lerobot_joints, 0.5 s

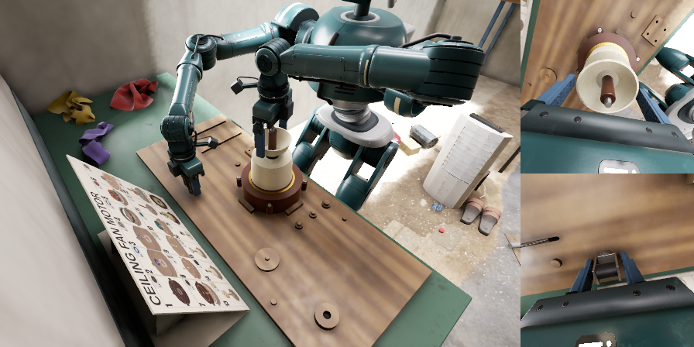R joints 90 19 -104 67 -84 77 -132, 563 -110 857, 1 0 -100, 2 100 0, 47. L joints 120 23 -105 106 -63 80 7, 386 43 1030, -1 0 -100, -95 -33 1, 110. Torso joints 359. Base. Camera 784 460 1485, -46 -54 -71, -75 66 -1
{"right_j1.pos": 90.1, "right_j2.pos": 19.2, "right_j3.pos": -104.2, "right_j4.pos": 67.3, "right_j5.pos": -84.5, "right_j6.pos": 76.7, "right_j7.pos": -131.6, "right_grip.pos": 43, "left_j1.pos": 120.5, "left_j2.pos": 22.7, "left_j3.pos": -105.0, "left_j4.pos": 106.3, "left_j5.pos": -63.1, "left_j6.pos": 80.4, "left_j7.pos": 6.6, "left_grip.pos": 100, "t1.pos": 359.3, "forward.pos": 0.0, "left.pos": 0.0, "turn_left.pos": 0.0}

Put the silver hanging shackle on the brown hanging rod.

{"right_j1.pos": 89.6, "right_j2.pos": 19.1, "right_j3.pos": -104.3, "right_j4.pos": 67.1, "right_j5.pos": -84.8, "right_j6.pos": 76.2, "right_j7.pos": -131.6, "right_grip.pos": 20, "left_j1.pos": 120.5, "left_j2.pos": 22.7, "left_j3.pos": -105.0, "left_j4.pos": 106.3, "left_j5.pos": -63.1, "left_j6.pos": 80.4, "left_j7.pos": 6.6, "left_grip.pos": 100, "t1.pos": 359.3, "forward.pos": 0.0, "left.pos": -0.1, "turn_left.pos": 0.0}
